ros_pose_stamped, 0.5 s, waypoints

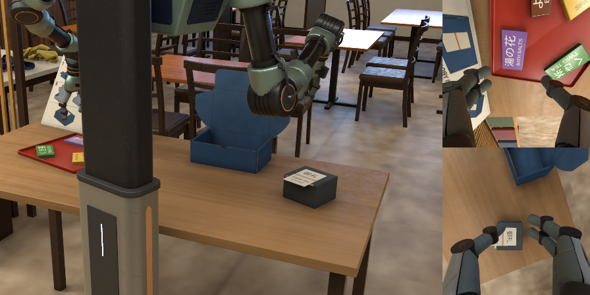R 444 -181 288, 9 35 -93, 100 -4 8, 33, tips 0 -26 146, 12 25 147, -12 25 147. L 276 642 123, 0 13 -99, -99 -14 -2, 77, tips 0 48 145, 12 -46 147, -12 -47 146. Base. Camera -1022 -984 715, 76 56 -33, 60 -80 3
right_pose: {position: {x: 0.4440, y: -0.1814, z: 0.2881}, orientation: {x: -0.706, y: -0.685, z: -0.156, w: 0.095}}
right_gripper: {position: 0.0333}
right_thumb: {thumb_x: 0.0000, thumb_y: -0.0257, thumb_z: 0.1456}
right_index: {index_x: 0.0115, index_y: 0.0248, index_z: 0.1466}
right_middle: {middle_x: -0.0115, middle_y: 0.0246, middle_z: 0.1467}
left_pose: {position: {x: 0.2756, y: 0.6424, z: 0.1228}, orientation: {x: -0.754, y: 0.653, z: 0.042, w: 0.052}}
left_gripper: {position: 0.0770}
left_thumb: {thumb_x: 0.0000, thumb_y: 0.0476, thumb_z: 0.1451}
left_index: {index_x: 0.0115, index_y: -0.0463, index_z: 0.1466}
left_middle: {middle_x: -0.0115, middle_y: -0.0467, middle_z: 0.1463}
base: {forward: 0.0000, left: 0.0000, turn_left: 0.000}

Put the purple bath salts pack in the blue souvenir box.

right_pose: {position: {x: 0.4474, y: -0.1825, z: 0.2867}, orientation: {x: -0.706, y: -0.685, z: -0.155, w: 0.096}}
right_gripper: {position: 0.0337}
right_thumb: {thumb_x: 0.0000, thumb_y: -0.0260, thumb_z: 0.1456}
right_index: {index_x: 0.0115, index_y: 0.0251, index_z: 0.1470}
right_middle: {middle_x: -0.0115, middle_y: 0.0250, middle_z: 0.1469}
left_pose: {position: {x: 0.2781, y: 0.6415, z: 0.1228}, orientation: {x: -0.754, y: 0.653, z: 0.043, w: 0.053}}
left_gripper: {position: 0.0763}
left_thumb: {thumb_x: 0.0000, thumb_y: 0.0471, thumb_z: 0.1452}
left_index: {index_x: 0.0115, index_y: -0.0464, index_z: 0.1468}
left_middle: {middle_x: -0.0115, middle_y: -0.0469, middle_z: 0.1463}
base: {forward: -0.0040, left: 0.0031, turn_left: -0.025}
